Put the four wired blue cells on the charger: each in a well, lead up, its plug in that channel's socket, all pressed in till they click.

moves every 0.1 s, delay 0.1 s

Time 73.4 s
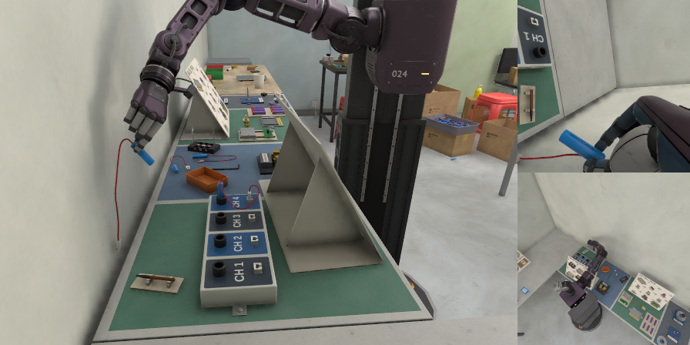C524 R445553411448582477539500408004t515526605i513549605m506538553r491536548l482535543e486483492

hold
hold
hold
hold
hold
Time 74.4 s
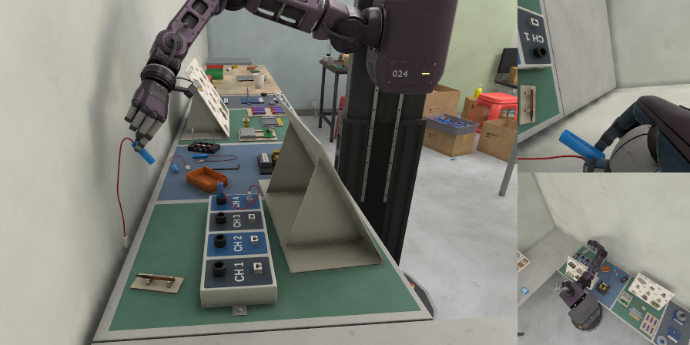C524 R445553411448582477539500408004t515526605i513549605m506538553r491536548l482535543e486483492

hold
hold
hold
hold
hold
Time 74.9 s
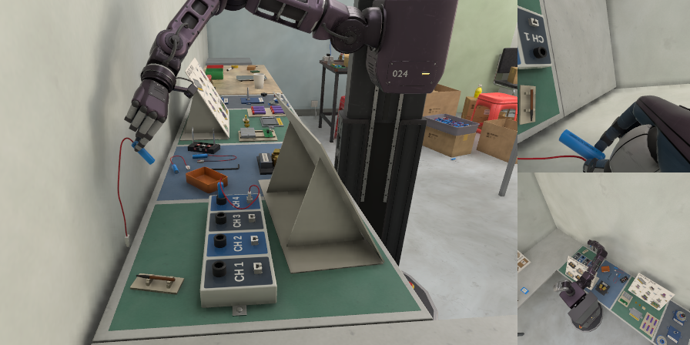C524 R445553411448582477539500408004t515526605i513549605m506538553r491536548l482535543e486483492

hold
hold
hold
hold
Rt499510497
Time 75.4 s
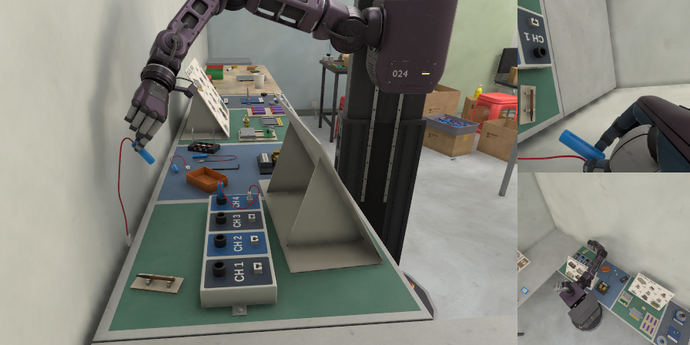C524 R445553411448582477539500408004t515526605i513549605m506538553r491536548l482535543e486483492

hold
hold
hold
hold
hold
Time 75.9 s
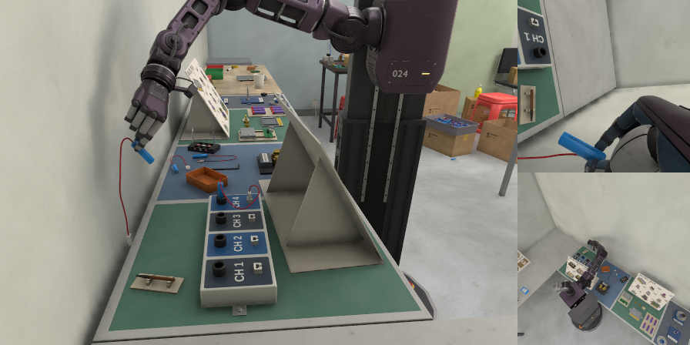C524 R445553411448582477539500408004t513527605i513549605m506538553r491536548l482535543e486483492

hold
R503508499
R505518499
R511525501499499502500
R517527505499499503500
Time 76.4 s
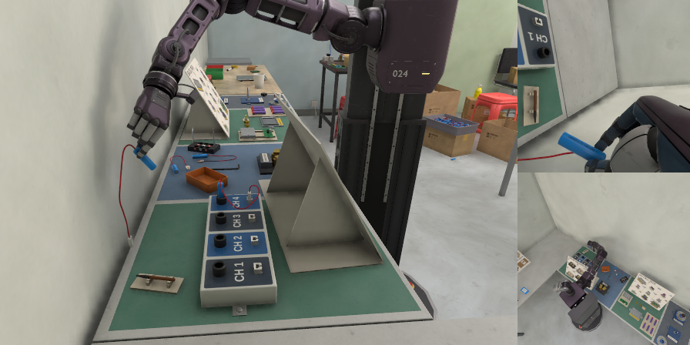C524 R447560411447581476540500408004t513527605i513549605m506538553r491536548l482535543e485486492

R524525509497497507500
R528522512496496511500t502509497
R531520513494495514500
R532519513493494517500
R532518512493493519500
